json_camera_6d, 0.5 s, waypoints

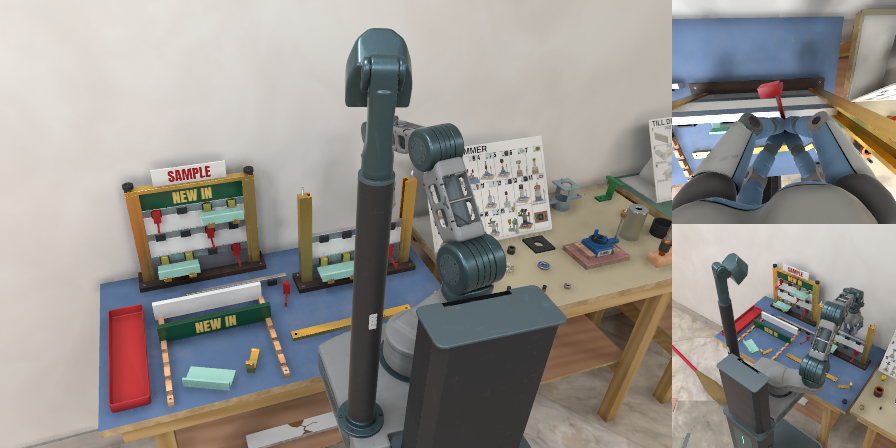R 118 -35 1640, 4 79 61, 88 26 -39, 2, tips 0 -10 158, 12 0 158, 0 11 158, -10 0 158. Base. Camera 1096, 2 -83 -55
{"arm": {"position": [0.118, -0.035, 1.640], "rotation": [0.468, -0.549, 0.693, 0.883, 0.259, -0.391], "gripper": 0.002, "thumb": [0.000, -0.010, 0.158], "index": [0.012, 0.000, 0.158], "middle": [0.000, 0.011, 0.158], "ring": [-0.010, 0.000, 0.158]}, "base": [0.000, 0.000, 0.000]}

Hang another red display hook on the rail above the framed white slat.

{"arm": {"position": [0.123, 0.024, 1.590], "rotation": [0.620, -0.364, 0.695, 0.785, 0.303, -0.541], "gripper": 0.000, "thumb": [0.000, 0.006, 0.149], "index": [-0.008, 0.000, 0.147], "middle": [0.000, -0.010, 0.145], "ring": [0.010, 0.000, 0.146]}, "base": [0.000, 0.000, 0.000]}
